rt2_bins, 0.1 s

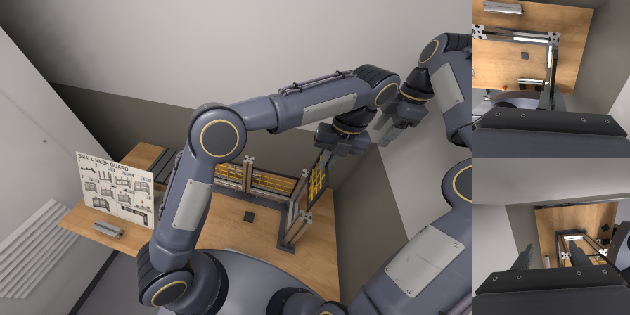R 565 -281 491, 0 0 -100, -100 0 0, 70. L 416 -127 457, -9 0 -100, 0 -100 0, 6. Base. Camera 48 22 839, 63 20 -75, 31 -95 0

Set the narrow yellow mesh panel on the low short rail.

0 128 128 128 128 128 128 93 128 128 124 128 128 128 254 128 128 128
